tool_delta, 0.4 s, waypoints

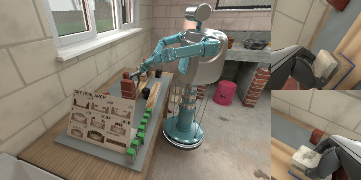R 78 581 1387, -13 93 -35, -94 0 34, 51, tips 15 13 124, 21 78 126, 4 79 126. L -23 584 1106, -13 93 -35, 94 0 -35, 50, tips 15 -14 124, 21 -80 126, 4 -80 126. Base. Camera 709, -1 50 86, 100 2 0

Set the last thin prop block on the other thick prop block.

R493500517500500500485t502517498i500490499m499493499 L506501516500499500485t501482497i499511498m501508498 B500500500
